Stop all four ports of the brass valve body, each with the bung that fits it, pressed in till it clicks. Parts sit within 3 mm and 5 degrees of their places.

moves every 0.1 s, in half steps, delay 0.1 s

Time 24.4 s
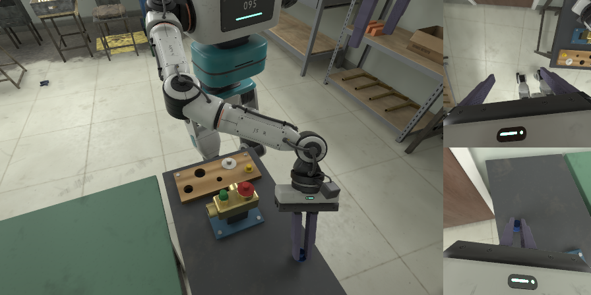C548 R544646295500582443400500499015e476577361 L592562399500600500416500446128e609508471

hold
R500500500
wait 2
R500484500
R498466499499500498500
R491452498502502493500
R479450498505504488500
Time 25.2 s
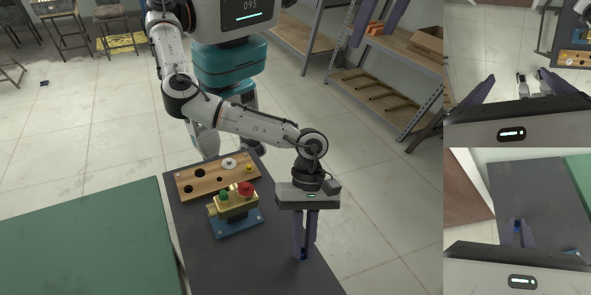C548 R544641294501582443400501499015e473575359 L592562399500600500416500446128e609508471

R458464494510508476500e422480484
R441482492516514464500
R429496492521516458500
R427500493523516458500
R427500493525518459500
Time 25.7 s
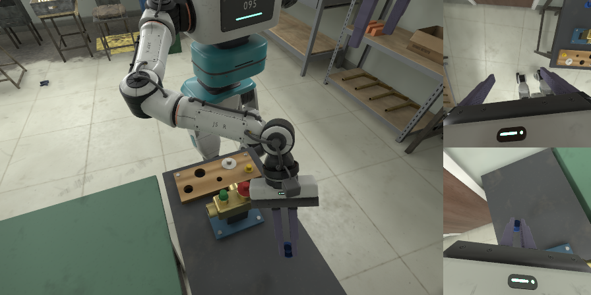C548 R532635293517586451404525510015e452573357 L592562399500600500416500446128e610508471

R427498494528518460500
R429498498528516462500
R430500502530516462500
R429500508533518463500
R431500514534516467500
